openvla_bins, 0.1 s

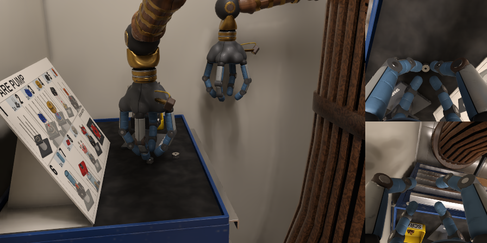R 149 -96 1189, 2 95 31, -43 29 -86, 62, tips 0 -40 179, 41 0 179, -1 41 178, -40 0 179. L -88 72 894, 2 95 31, -16 31 -94, 30, tips 0 25 179, 24 0 178, 0 -25 179, -24 0 178. Base. Camera 382, -2 -95 -31

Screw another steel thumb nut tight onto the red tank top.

128 128 128 128 128 128 81 128 128 128 128 128 128 128 128 128 128 128 128 128 132 129 128 128 128 39 128 128 128 128 128 128 128 128 128 128 128 128 128 128 128
